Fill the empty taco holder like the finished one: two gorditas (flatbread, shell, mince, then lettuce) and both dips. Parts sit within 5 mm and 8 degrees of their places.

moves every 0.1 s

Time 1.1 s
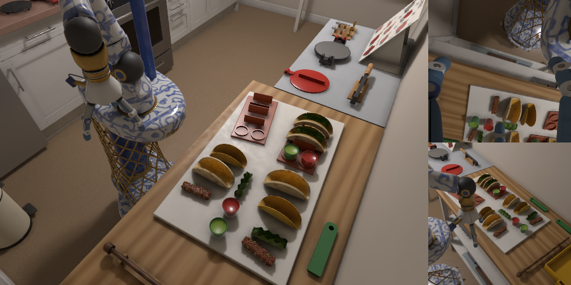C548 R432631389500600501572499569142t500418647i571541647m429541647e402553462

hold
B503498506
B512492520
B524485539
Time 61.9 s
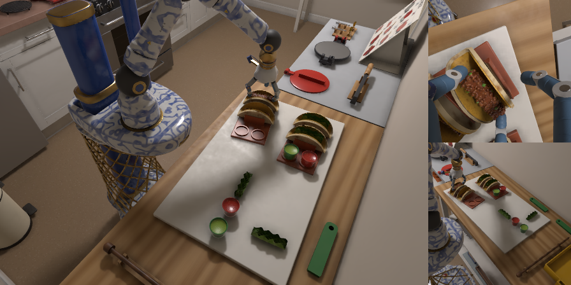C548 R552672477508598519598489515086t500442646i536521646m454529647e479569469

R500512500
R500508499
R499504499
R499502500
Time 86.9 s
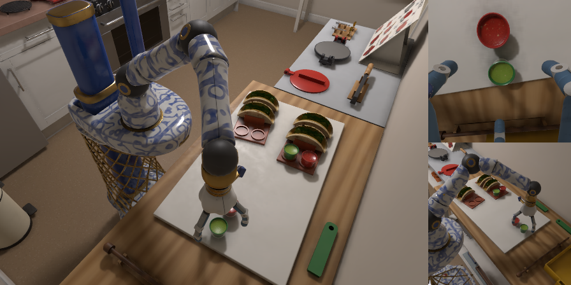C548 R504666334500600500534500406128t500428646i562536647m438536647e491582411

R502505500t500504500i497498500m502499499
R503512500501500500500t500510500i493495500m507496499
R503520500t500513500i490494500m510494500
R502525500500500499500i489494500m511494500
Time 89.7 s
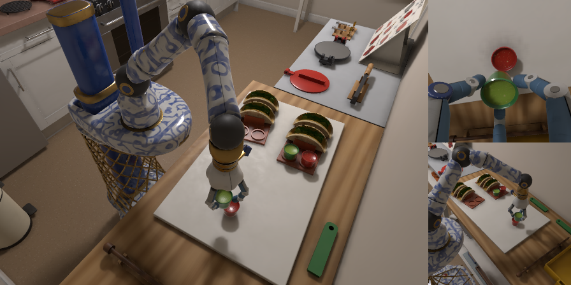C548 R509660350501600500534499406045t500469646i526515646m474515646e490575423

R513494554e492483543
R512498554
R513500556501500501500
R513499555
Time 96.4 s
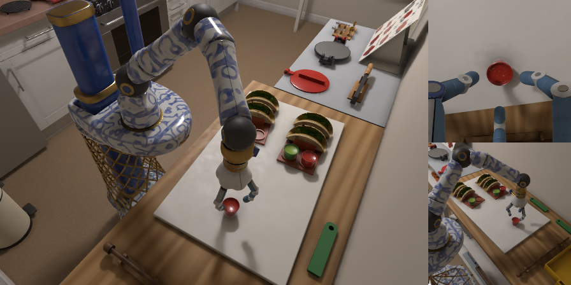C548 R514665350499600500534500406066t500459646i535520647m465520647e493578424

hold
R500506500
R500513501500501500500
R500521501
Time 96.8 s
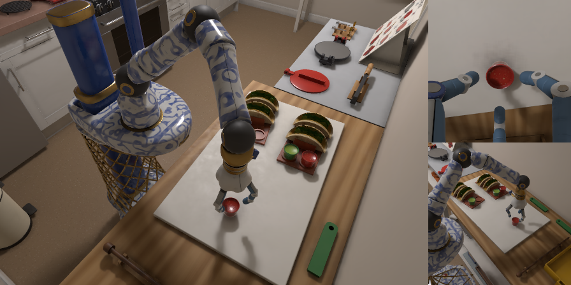C548 R514669350499600500534500406066t500459646i535520647m465520647e494579424

R501525501501500499500e508510496
R500524501501500499500
R500521500
R499514500
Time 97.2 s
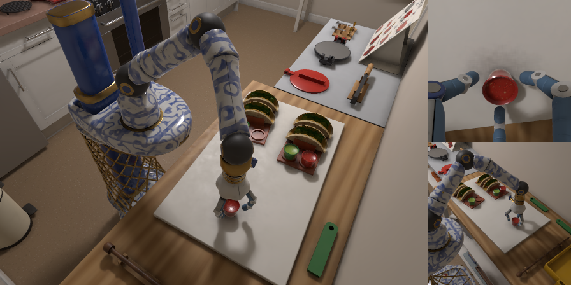C548 R514679351500600501534501406066t500459646i535520647m465520647e496582422

R500508500
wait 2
R500500500
hold
Rt500503500i498499500m502499500
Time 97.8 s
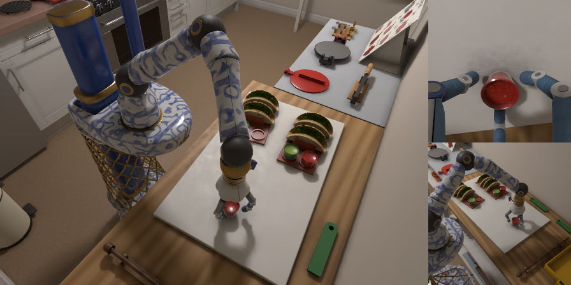C548 R514680351500600501534500406065t500459646i535520647m465520647e497583422

Rt500508500i493496500m507496500
Rt500512500i490494500m510494500
Rt500512500i490494500m510494500
Rt500501500i498499500m502499500
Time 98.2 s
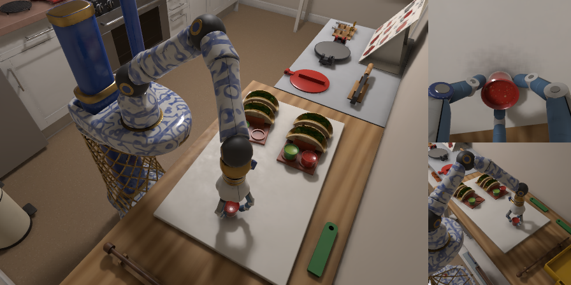C548 R514680351500600501534500406045t500470647i527516647m473515647e497583422

Rt500503499i494497498m505497498
R500499500t500504498i493496497m507496497
R500496500t500507498i492495497
R500489501
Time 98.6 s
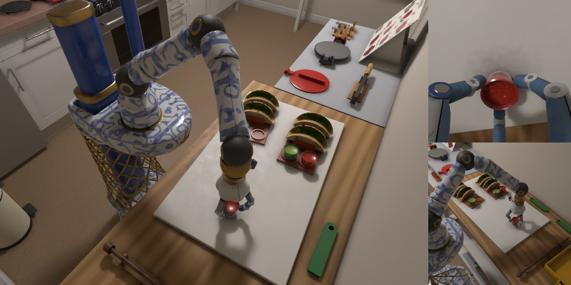C548 R514679351500600501534500406044t500470646i526515646m474515646e497583422

R501476504i493496498
R503464509
R508459522m507496498e489482525
R513462535e489481534
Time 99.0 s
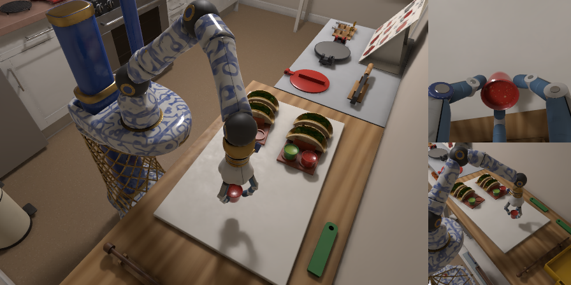C548 R517665357501600500534500406044t500470646i526515646m474515646e493577428

R517475546
R519487552
R520496554500500501500
R521499554e492494536
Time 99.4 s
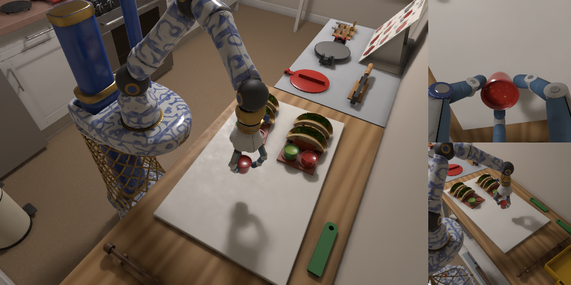C548 R525660378500600500534500406044t500470646i526515646m474515646e488570444

R520500553e492497534
R520501554e492498532
R520503554e492499530
R520504554e492500529
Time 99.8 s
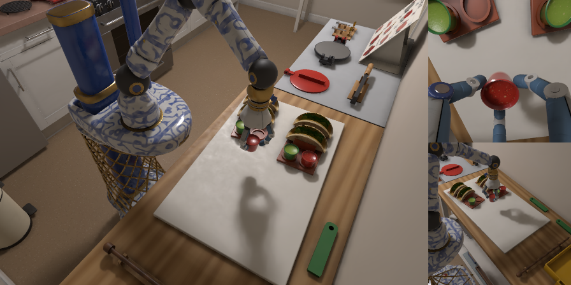C548 R533661401500600500533500406044t500470646i526515646m474515646e485569458

R520505554e493502527
R520505553e494504526
R519505549e495505523
R516504543e496505520
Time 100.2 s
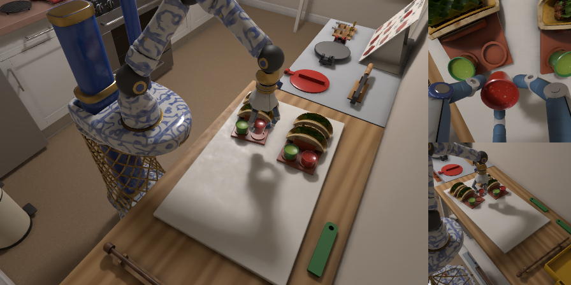C548 R541663422499600500533500406044t500470646i526515646m474515646e482571469

R511502529
R506501516
hold
hold
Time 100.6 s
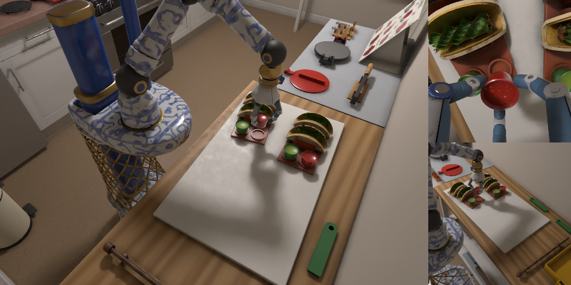C548 R543663428499600500533500406044t500470646i526515646m474515646e482572472

hold
R500504500
R499510500
R499516500500499499500
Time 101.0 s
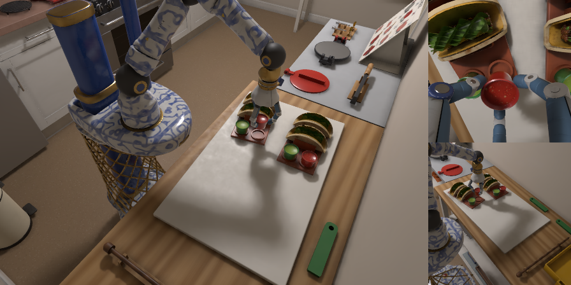C548 R543666429500600500534500406044t500470646i526515646m474515646e482573472

R500520500i494495498
R499520500
R500519500
R500515500
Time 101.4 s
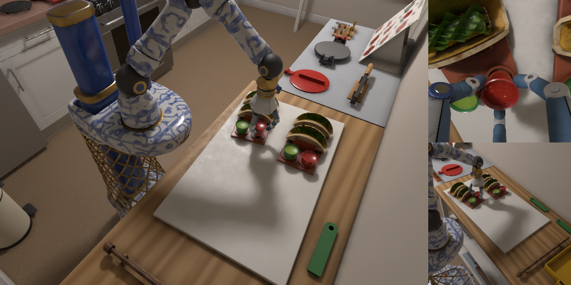C548 R543675429500600500534500406044t500470646i527515646m474515646e485575472

R500511500
R499507500
R499504500
hold
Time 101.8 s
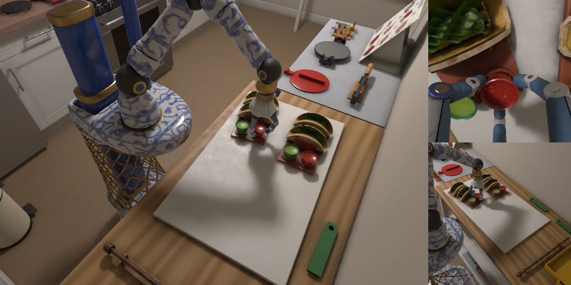C548 R543678429500600500534500406044t500470646i527515646m474515646e487576472

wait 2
R500500499t500503499i496498499m503498499
R501500499t500501500i499500500m501500500
Rt500499500i501500500m499500500
R500499500t500498500i502501500m499501500
Rt500497500i502501500m498501500
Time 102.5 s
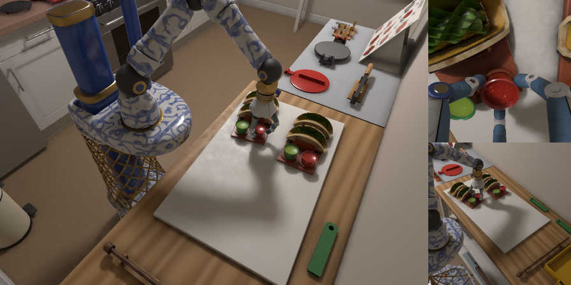C548 R543678428500600500534500406048t500469647i528516647m473516646e487576472

R500498500t500497500i502501500m498501500
R500494500t500492500i507504500m493504500
R500488500t500489500i509505500m491505500e496498503
R499475500
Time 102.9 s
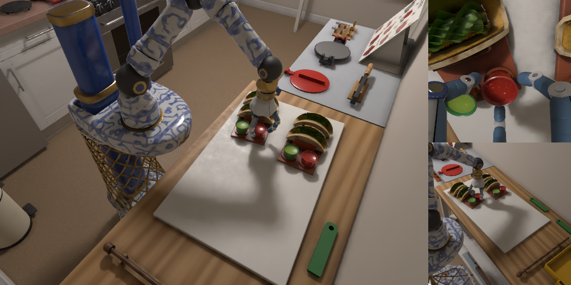C548 R543675428501600500534500406062t500461647i534519647m467519647e486576473

R497462502
R488451508m498501500
R478447514i501501500e460475503
R473449518
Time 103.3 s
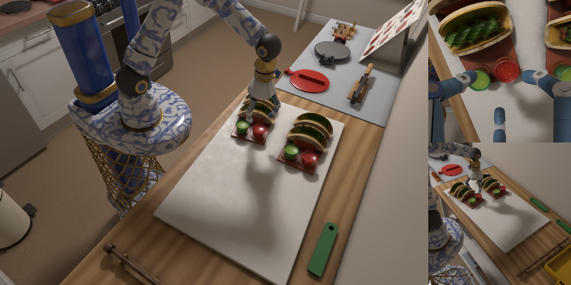C548 R539656431501600500534500406071t500456647i538521647m463522647e474567473

R474455517
R483470511
R492484505
hold
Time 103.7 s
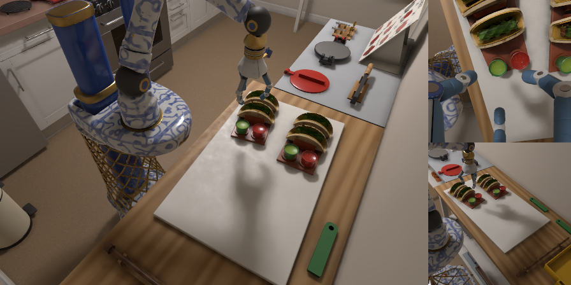C548 R531643436501600500534500406071t500456647i538522647m463522647e461560472

hold
hold
hold
hold
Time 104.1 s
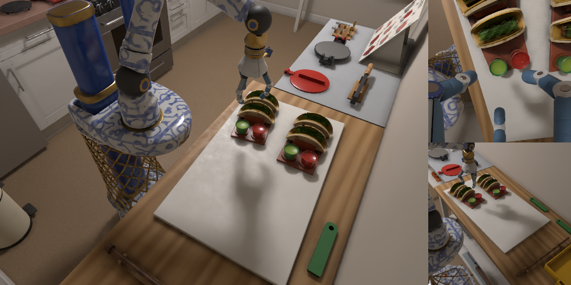C548 R531643436500600500534500406071t500456647i538522647m463522647e461561472

hold
hold
hold
hold
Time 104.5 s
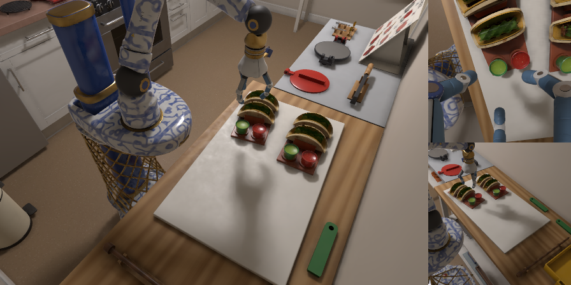C548 R531643436500600500534500406071t500456647i538522647m463522647e461561472

done
